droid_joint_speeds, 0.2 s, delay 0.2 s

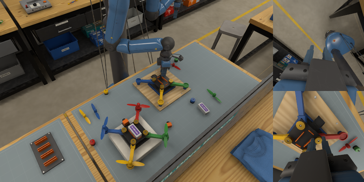R joints -11 -23 127 0 -104 166, 288 -177 883, 0 0 -100, -42 91 0, 24. L joints 67 -9 121 0 -112 -57, 191 480 910, 0 0 -100, 18 -98 0, 33. Torso joints 748. Base. Camera 437 -993 1720, -23 58 -78, 93 38 0

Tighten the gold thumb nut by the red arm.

[0.00, 0.00, 0.00, 0.00, 0.00, 0.00, 0.58, 0.00, 0.00, 0.00, 0.00, 0.00, 0.00, 0.65, 0.000, 0.000, 0.000, 0.00]
